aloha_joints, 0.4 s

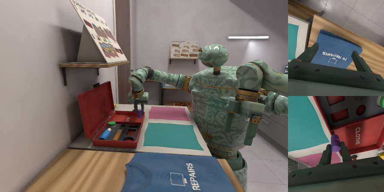R joints 125 28 -102 86 160 -139 -122, 549 -200 108, -23 -28 -93, 78 -63 0, 26. L joints 124 74 -77 127 148 -130 79, 451 324 167, 20 2 -98, 38 92 9, 96. Torso joints 154. Base. Camera 969 608 427, -47 -85 -24, -87 49 1
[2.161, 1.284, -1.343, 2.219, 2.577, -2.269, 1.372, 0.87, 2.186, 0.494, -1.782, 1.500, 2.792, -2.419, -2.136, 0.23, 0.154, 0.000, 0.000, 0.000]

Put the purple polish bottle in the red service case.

[2.161, 1.284, -1.343, 2.218, 2.578, -2.269, 1.371, 0.87, 2.083, 0.316, -1.740, 0.981, 2.643, -2.500, -2.493, 0.18, 0.154, 0.000, 0.000, 0.000]
